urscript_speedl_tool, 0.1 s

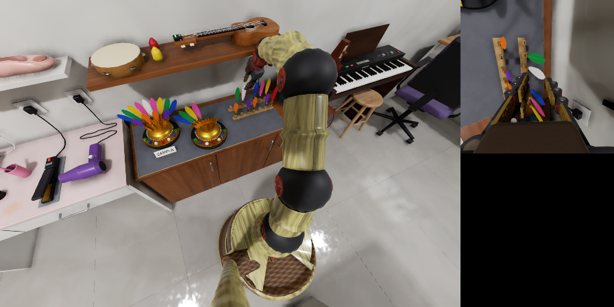R 101 565 820, -16 87 46, -34 -49 80, 34. Base. Camera 809, 0 86 51, 100 0 0

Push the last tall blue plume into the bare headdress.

speedl(in_tool([-0.214, 0.021, 0.078, -0.28, 0.05, 0.02]), a=5)
rq_move(189)
set_base([0.000, 0.000, 0.00])
